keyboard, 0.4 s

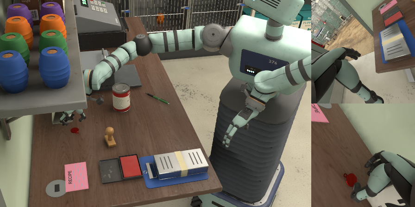R -296 921 1076, 0 100 0, -88 0 -48, 29, tips 13 11 91, 13 68 91, 5 36 62. L 301 795 885, 0 100 0, 72 0 70, 81, tips 13 20 98, 17 -99 98, 4 -100 99. Camera 961, 2 60 80, 100 -4 0

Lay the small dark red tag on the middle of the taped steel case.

R> d1 f21 z4 thumb 0 -1 0 index 0 1 1
